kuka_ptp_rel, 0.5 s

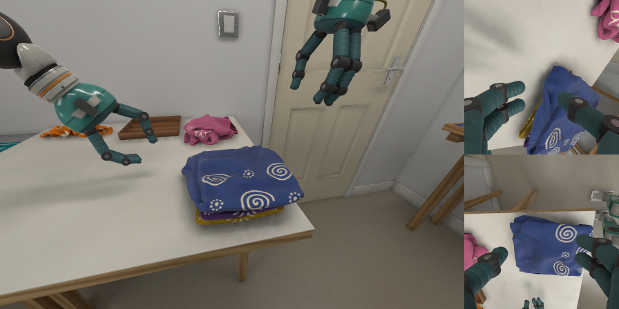R joints 73 64 -47 97 -89 93 47, 494 -232 1022, 9 18 -98, -100 0 -9, 79, tips 0 -48 146, 12 47 147, -12 47 147. L joints 70 51 -65 81 -79 56 -23, 558 109 899, 15 -54 -83, 48 -69 54, 37, tips 0 27 145, 12 -27 146, -12 -27 146. Torso joints 487. Base. Head -12 30. Camera 197 -19 1069, 85 -18 -50, -21 -98 0

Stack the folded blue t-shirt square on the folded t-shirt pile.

R: GRIP(79.1)
L: PTP_REL {A1 -5.75, A2 -4.55, A3 4.18, A4 -6.41, A5 3.75, A6 -3.18, A7 -24.65}
L: GRIP(30.6)
L: SET_thumb({thumb_x 0.0, thumb_y 1.7, thumb_z 1.2})
L: SET_index({index_x 0.0, index_y 1.0, index_z 1.1})
L: SET_middle({middle_x 0.0, middle_y 1.0, middle_z 1.1})
